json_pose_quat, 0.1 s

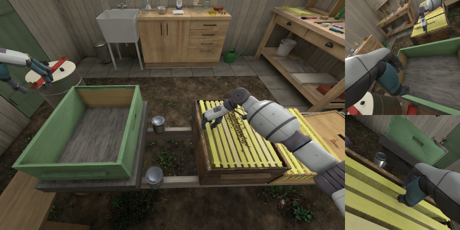R 691 -214 755, 0 6 -100, -2 100 6, 9, tips 22 37 153, 24 77 154, 9 56 78. L 652 550 1085, 1 0 -100, -58 81 -1, 58, tips 22 -18 153, 30 -97 155, 6 -97 154. Base. Head 0 49. Camera 202 0 1420, 66 0 -75, 0 -100 0
{"right": {"position": [0.691, -0.214, 0.755], "rotation": [0.001, 0.010, -0.999, -0.032], "gripper": 0.009, "thumb": [0.022, 0.037, 0.153], "index": [0.024, 0.077, 0.154], "middle": [0.009, 0.056, 0.078]}, "left": {"position": [0.652, 0.550, 1.085], "rotation": [0.003, -0.306, 0.952, -0.003], "gripper": 0.058, "thumb": [0.022, -0.018, 0.153], "index": [0.030, -0.097, 0.155], "middle": [0.006, -0.097, 0.154]}, "base": [0.000, 0.000, 0.000], "head": [0.000, 0.851]}

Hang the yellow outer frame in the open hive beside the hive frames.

{"right": {"position": [0.691, -0.214, 0.753], "rotation": [0.001, 0.010, -1.000, -0.019], "gripper": 0.010, "index": [0.024, 0.078, 0.154]}, "left": {"position": [0.653, 0.550, 1.086]}}
